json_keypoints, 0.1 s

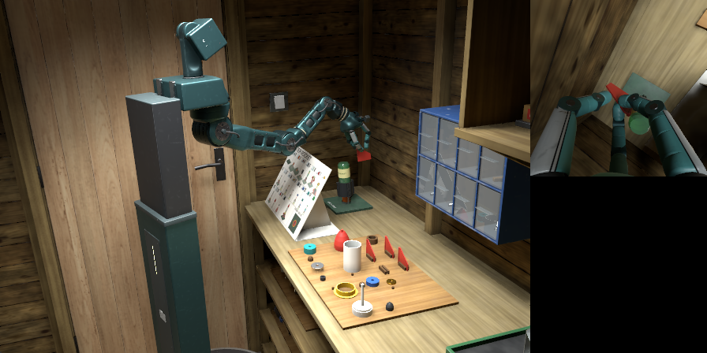R 770 -8 1065, 29 -25 -92, -86 34 -37, 8, tips 0 -21 153, 7 4 152, -7 4 152. Base. Camera -686 -1367 1627, 55 77 -32, 81 -59 -5
{"arm": {"points": [735.1, 21.7, 1176.0, 782.4, -13.4, 1070.5, 757.8, -3.6, 1060.1], "thumb": [0.0, -21.1, 152.5], "index": [7.1, 4.1, 151.7], "middle": [-7.1, 4.1, 151.6]}, "base": [0.0, 0.0, 0.000]}

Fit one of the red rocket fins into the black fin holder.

{"arm": {"points": [746.9, 30.9, 1129.1, 792.4, 7.2, 1019.9, 771.0, 15.7, 1011.9], "thumb": [0.0, -22.0, 152.3], "index": [-4.5, -2.7, 144.0], "middle": [4.6, -2.7, 144.0]}}
